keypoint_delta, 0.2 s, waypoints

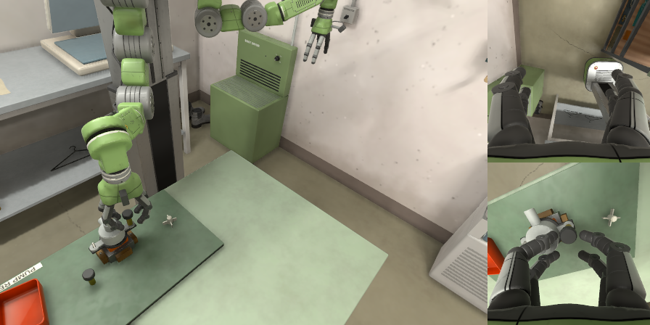R -245 624 480, -1 100 0, 87 0 49, 32, tips 18 -24 147, 18 24 146, -18 23 146, -18 -24 146. L 344 458 1258, 0 100 0, -52 0 -86, 126, tips 18 74 147, 18 -74 147, -18 -74 147, -18 74 147. Base. Camera 745, 5 65 75, 100 -8 0

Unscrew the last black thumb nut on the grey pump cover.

R500499501506501502493501496t500506500i500495500m500496500r500506500 L500500500 B500500500
